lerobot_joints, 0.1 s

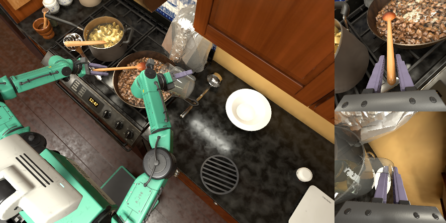R joints 101 -3 -96 54 -143 75 16, 680 23 287, 88 -25 -40, 23 -49 84, 10. L joints 46 95 -65 105 113 -26 134, 507 407 107, 66 -32 -67, -57 -81 -17, 26. Torso joints 865. Camera 255 -239 1097, 28 24 -93, 66 -75 0
{"right_j1.pos": 101.0, "right_j2.pos": -2.9, "right_j3.pos": -95.6, "right_j4.pos": 53.9, "right_j5.pos": -142.9, "right_j6.pos": 74.5, "right_j7.pos": 15.6, "right_grip.pos": 12, "left_j1.pos": 46.1, "left_j2.pos": 95.1, "left_j3.pos": -64.9, "left_j4.pos": 105.1, "left_j5.pos": 113.5, "left_j6.pos": -26.3, "left_j7.pos": 133.7, "left_grip.pos": 33, "t1.pos": 865.1}

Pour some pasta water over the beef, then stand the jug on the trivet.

{"right_j1.pos": 101.1, "right_j2.pos": -2.8, "right_j3.pos": -95.5, "right_j4.pos": 54.1, "right_j5.pos": -142.8, "right_j6.pos": 74.6, "right_j7.pos": 15.6, "right_grip.pos": 0, "left_j1.pos": 46.1, "left_j2.pos": 95.2, "left_j3.pos": -65.0, "left_j4.pos": 105.2, "left_j5.pos": 113.5, "left_j6.pos": -26.3, "left_j7.pos": 133.7, "left_grip.pos": 33, "t1.pos": 865.2}
